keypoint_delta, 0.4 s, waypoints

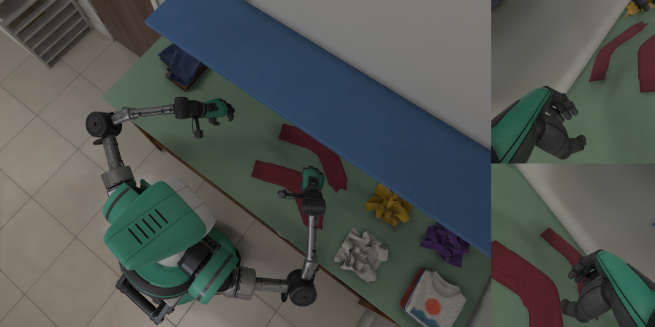R 221 1071 230, 2 100 8, 23 -8 97, 37, tips 15 21 124, 21 72 125, 4 73 125, -13 74 122, -27 75 109. L -92 1051 475, 13 99 5, -92 14 -37, 36, tips 15 -21 124, 21 -72 125, 4 -73 125, -12 -73 121, -28 -75 109. Base. Camera 1219, 0 96 27, 100 0 0

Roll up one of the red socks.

R500500500498500496500499505t500500500i500500500m500500500r500499500l500500500 L500500500495500499504499502t500500500i500500500m500500500l500500500 B505391498
